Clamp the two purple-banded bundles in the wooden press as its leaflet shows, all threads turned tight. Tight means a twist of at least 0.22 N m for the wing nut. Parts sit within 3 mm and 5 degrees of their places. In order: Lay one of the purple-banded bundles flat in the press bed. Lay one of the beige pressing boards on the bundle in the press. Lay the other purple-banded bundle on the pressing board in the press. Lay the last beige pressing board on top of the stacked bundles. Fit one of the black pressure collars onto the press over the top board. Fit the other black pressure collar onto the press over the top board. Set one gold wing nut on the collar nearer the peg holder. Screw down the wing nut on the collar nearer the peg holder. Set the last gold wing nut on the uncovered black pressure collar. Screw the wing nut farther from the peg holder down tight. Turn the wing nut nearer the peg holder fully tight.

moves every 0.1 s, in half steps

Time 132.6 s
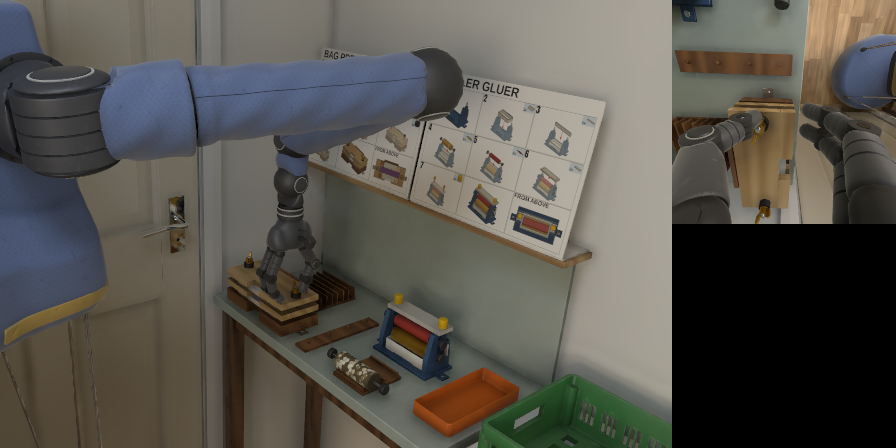C520 R479677618501600500417501445052t500459678i515533679m485533678e537543541

R464500514499568502500t500513498e489524522
R464500519499568502500t500514497e486520528
R466500524499566502500t500516497
R468500531500568500500t500517497
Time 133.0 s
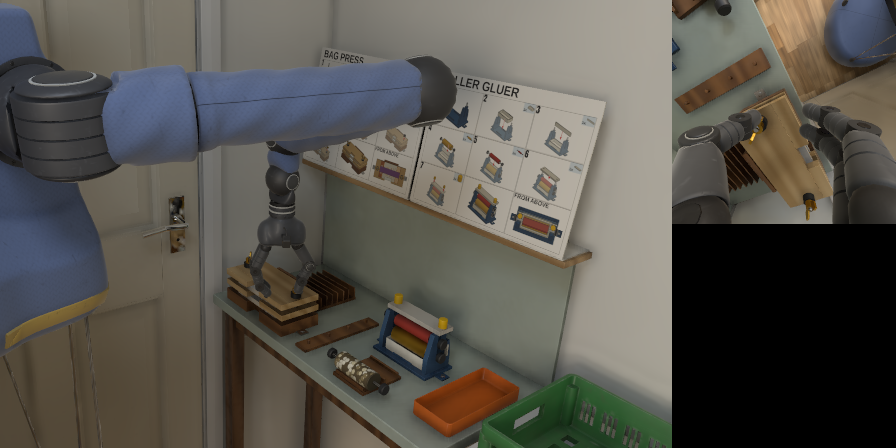C520 R475677621501600500400501492053t500458678i515533679m485533678e535546546

R471500533502564501500t500519496
R476500524502538501500t500521496
R481498515t500523495
Rt500525495
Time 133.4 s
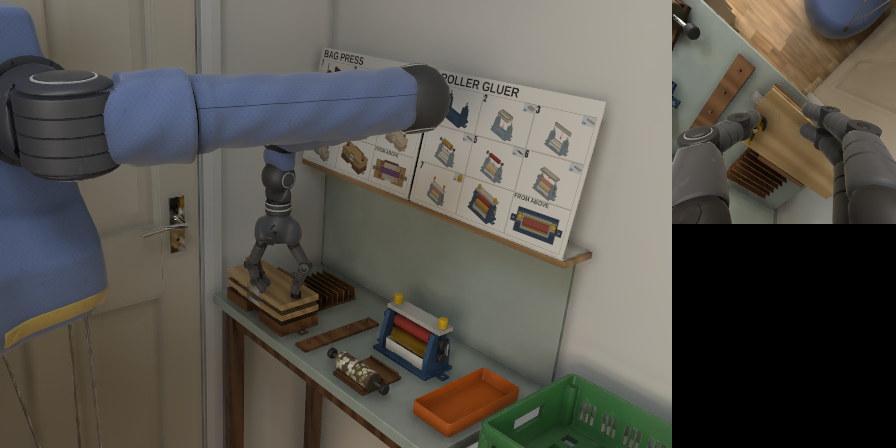C520 R473677625502600499403502523054t500456678i515533679m485533678e533549549

Rt500527494
Rt500528493
Rt500530493
Rt500531492
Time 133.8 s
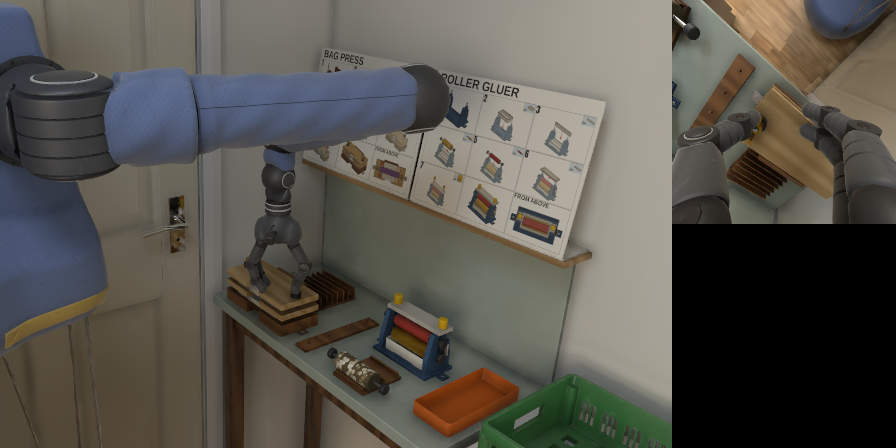C520 R473677625502600499403502523053t500457678i515533679m485533678e533549549

R486498509t500533491
R490498505t500533491
R497496500t500533490
R504492495t500532490
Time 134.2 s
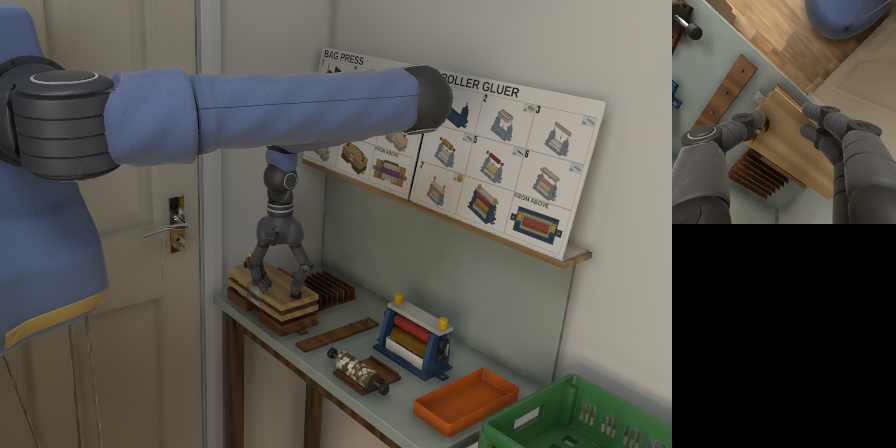C520 R474677624502600499403502523046t500464677i515533679m485533678e534549548

R505480494e513486476
R505464491
R502440489504498498500t500520492
R503426479508500497500t500505498i500501500m500501500
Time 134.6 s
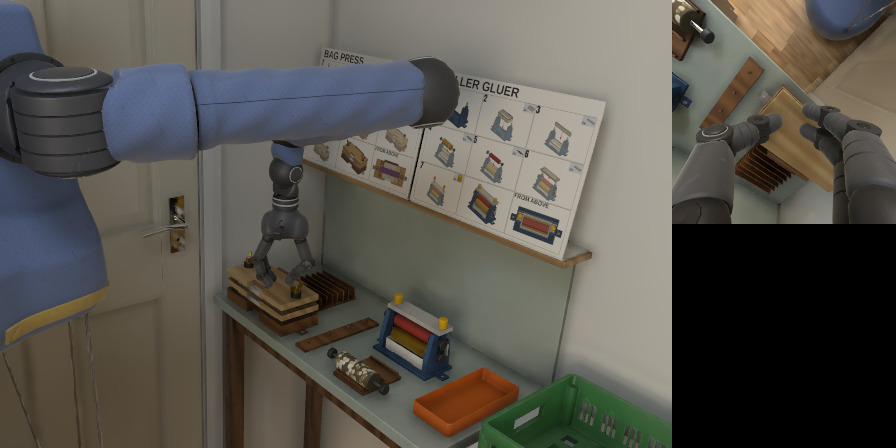C520 R476671622501600501402501522021t500490669i515533679m485533678e536545543

R507426461516500490500t500474507i500509500m500509500
R510432443523500486500t500466509i500518500m500518500e527462420
R510434434527500484500t500466506e527464412
R508436433529500483500t500478501e524468412
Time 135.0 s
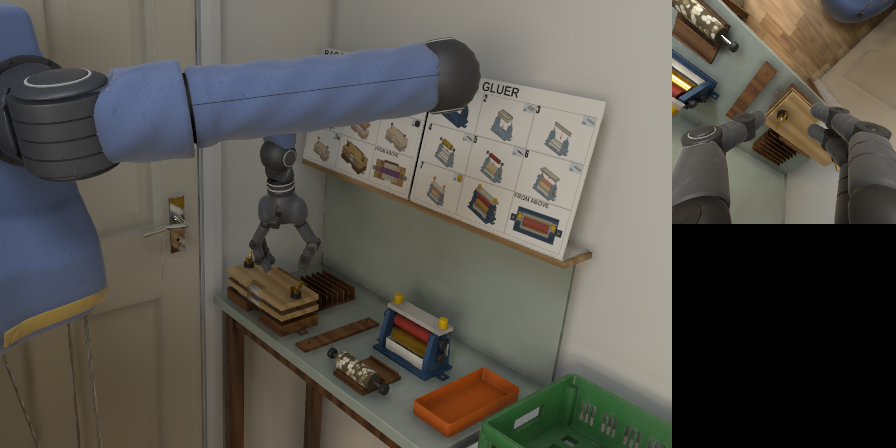C520 R479656612511598517403507522065t500460677i515547679m485547679e542536526

R507440437526500483500
R505446443524500484500
R502460459518500489500
R501476474509500492500
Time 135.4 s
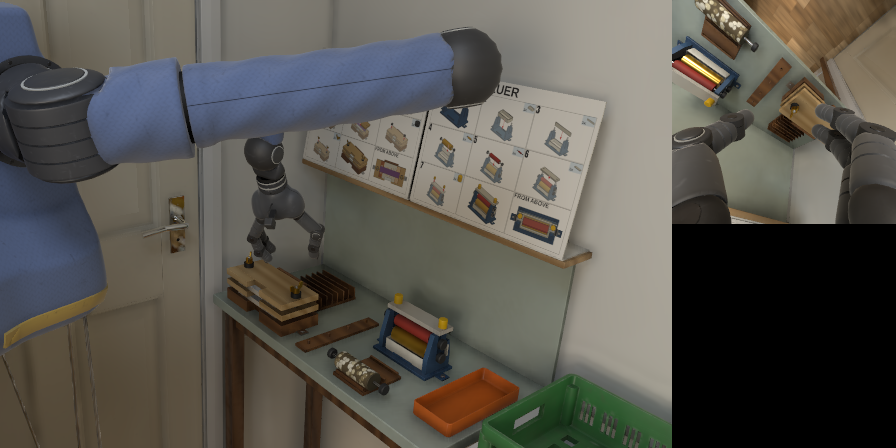C520 R481645601520592533404512524080t500448676i515551679m485551678e545531512

R499488489504500495500
hold
hold
hold
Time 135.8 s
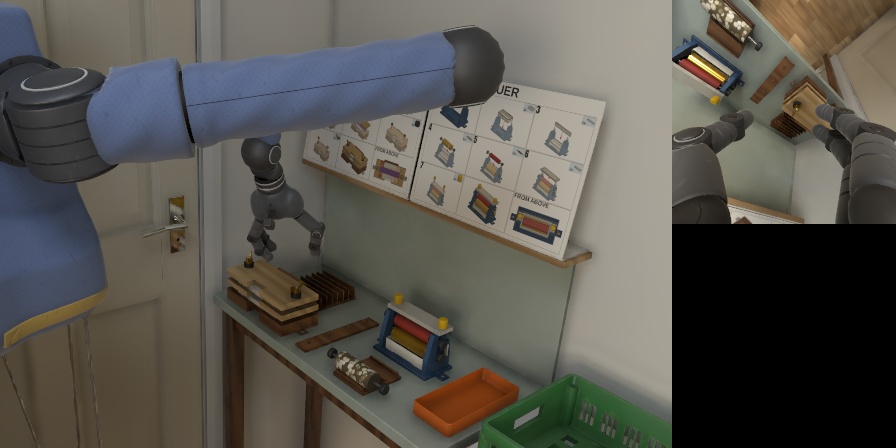C520 R482644599522591536404514524080t500448676i515551679m485551678e546530511

hold
hold
hold
hold
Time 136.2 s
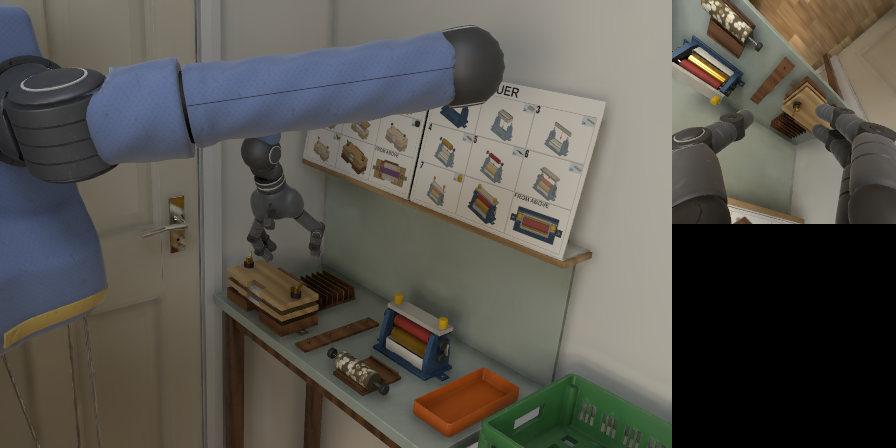C520 R482644599522591536404514524080t500448676i515551679m485551678e546530511

hold
hold
hold
hold
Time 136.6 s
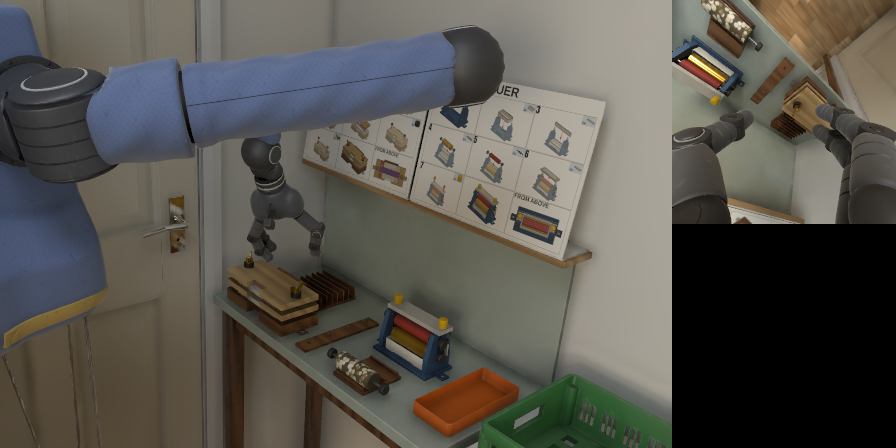C520 R482644599522591536404514524080t500448676i515551679m485551678e546530511

done
